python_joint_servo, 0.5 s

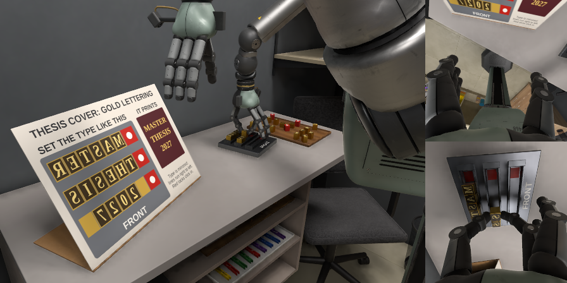R joints -36 133 7 115 -45 19 -31, 438 -416 917, -5 1 -100, -98 18 5, 14, tips 0 -17 144, 23 77 145, 0 14 146, -23 79 145. L joints 145 20 -108 113 -71 48 -87, 408 51 1179, 0 0 -100, 0 -100 0, 126, tips 0 76 145, 23 -74 147, 0 -74 147, -23 -74 147. Torso joints 718. Base. Camera 147 613 1316, 35 -85 -39, -92 -38 1
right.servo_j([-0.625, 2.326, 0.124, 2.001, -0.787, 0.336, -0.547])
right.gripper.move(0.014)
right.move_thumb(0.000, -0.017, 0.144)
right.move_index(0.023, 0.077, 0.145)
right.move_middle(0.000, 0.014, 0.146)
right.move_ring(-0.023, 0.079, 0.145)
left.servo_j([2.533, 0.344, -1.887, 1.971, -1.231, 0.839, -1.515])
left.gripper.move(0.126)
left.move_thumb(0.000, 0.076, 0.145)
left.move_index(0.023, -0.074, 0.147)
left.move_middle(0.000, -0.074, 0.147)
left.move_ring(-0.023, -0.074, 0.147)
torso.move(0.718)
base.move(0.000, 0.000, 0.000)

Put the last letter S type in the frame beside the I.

right.servo_j([-0.661, 2.323, 0.130, 1.995, -0.769, 0.313, -0.543])
right.gripper.move(0.000)
right.move_thumb(0.000, -0.004, 0.139)
right.move_middle(0.000, -0.005, 0.138)
